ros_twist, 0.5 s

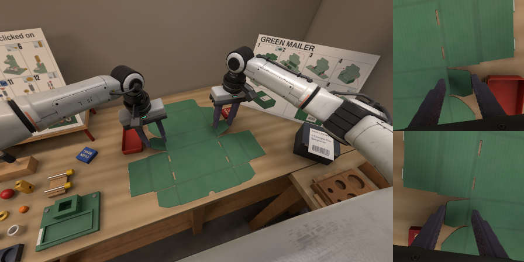R 540 -249 55, 0 8 -100, -3 100 8, 50. L 530 15 54, 0 -8 -100, -5 100 -8, 50. Base. Head -17 51. Camera 142 -22 552, 61 -18 -77, -29 -96 0

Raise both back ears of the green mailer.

right_twist: {linear: {x: -0.004, y: 0.101, z: 0.043}, angular: {x: 0.44, y: 0.02, z: 0.01}}
right_gripper: {position: 0.048}
left_twist: {linear: {x: 0.003, y: -0.098, z: 0.041}, angular: {x: -0.43, y: -0.03, z: -0.01}}
left_gripper: {position: 0.048}
cmd_vel: {linear: {x: 0.000, y: 0.000}, angular: {z: 0.000}}
head: {pan: 0.00, tilt: 0.00}
